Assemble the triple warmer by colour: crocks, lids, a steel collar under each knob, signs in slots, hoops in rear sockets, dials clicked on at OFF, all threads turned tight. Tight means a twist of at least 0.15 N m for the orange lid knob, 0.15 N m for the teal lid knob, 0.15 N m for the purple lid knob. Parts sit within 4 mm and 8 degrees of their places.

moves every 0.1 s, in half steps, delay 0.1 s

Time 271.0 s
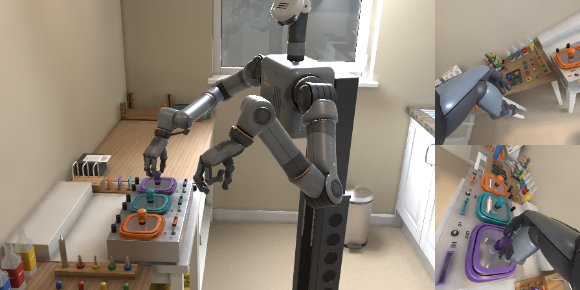C521 R443684659499600500473500404035t516521624i526572624m506572624r487540565e506623751 L501629517501600501596499527036t517480624i526427624m506427624r487460567e578647545

R498498502498402498500
R501498496498394498500r500500501
R499498496498390500500
R499496496498388500500
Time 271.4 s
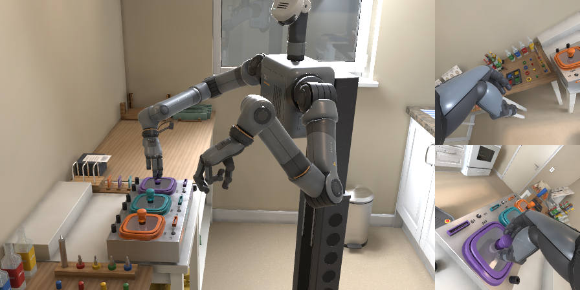C521 R443684659498600499548500412035t516521624i526573625m506572624r487540566e495621740 L501629517501600501596499527036t517480624i526427624m506427624r487460567e578647546

R501498496500386498500t501506500i500496500m500496500
R501498496502386498500
R501496496502408498500t500506500i500496500m500496500
R500496498500452498500t500501500i500499500m500501500
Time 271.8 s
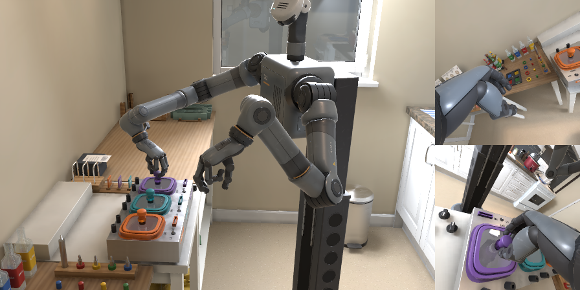C521 R443684658499600499592501461027t517526624i526570625m506569624r487540567e484620721 L501629516501600501596499527036t517480624i526427624m506427624r487460567e578647546

Rt500503499i500498500m500499500r500500499
R502500502500498500500r500500497
Rt500504499i500497500m500498500
R500500500500520500500i500497499r500500497
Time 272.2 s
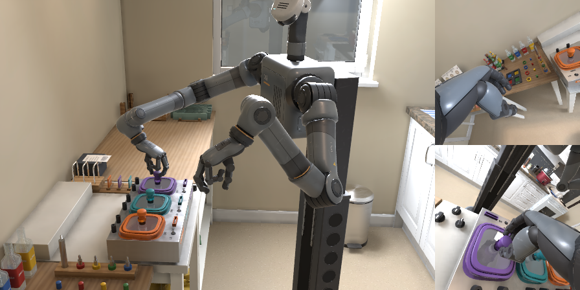C521 R443684658499600499594501467025t517527623i526570625m506569624r487540564e483620720 L501629517501600501596499527036t517480624i526427624m506427624r487460567e578647546

R500500498502564500500m500498499r500500498e521502552
R502500500500596500500r500501498
R503500505498608500500
R503500505498610500500t501504499r500501499
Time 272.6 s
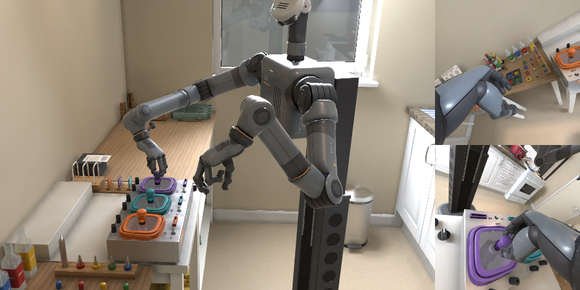C521 R443684658499600500558500419025t516527623i526569624m506568624r487541562e491622734 L501629516501600501596499527036t517480624i526427624m506427624r487460567e578647545

R502500502500610500500m500498500r500500499
R500500500500608500500i500497500r500500498
R502500498500602502500e559510553
R502500498498598502500e562534534
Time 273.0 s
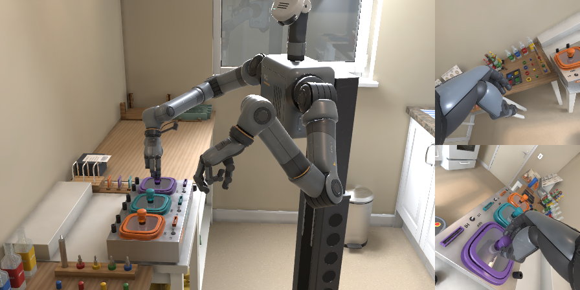C521 R444684658500600500474500403024t516527623i525569625m506568624r487541560e503622749 L501629516501600501596499527036t517480624i526427624m506427624r487460567e578647545

R500500498498596502500t501504499
R500500498500598502500
R500500498500604502500e558590466
R501500496500610502500
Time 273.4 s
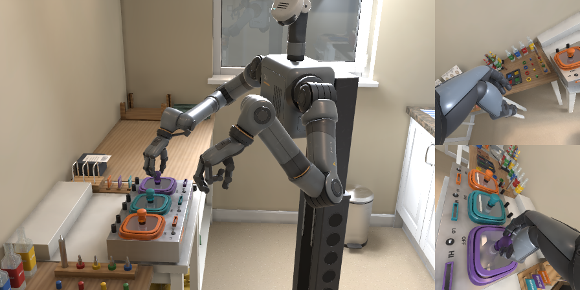C521 R444684658500600498421499439024t517527623i525569625m506568624r487541560e515636748 L501629517501600501596499527036t517480624i526427624m506427624r487460567e578647545

R501500496502610502500
R498502498502610500500
R498502498502610500500t500502500i500499500m500499500
R499500496502602500500t501500500i500501500m500501500e491542398
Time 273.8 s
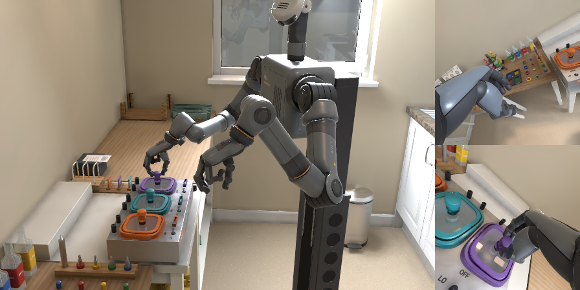C521 R443684658499600497401499516025t516527623i525568625m506568624r487541560e520653729 L502629517501600501596499527036t517480624i526427624m506427624r487460567e578647545

R500500498502528500500t500499500i500502500m500502500
R500500500502444500500t501498500i500503500m500503500
R501500504502400500500t500497500i500503500m500503500
R503498509500392500500t500497500i500503500e493436600
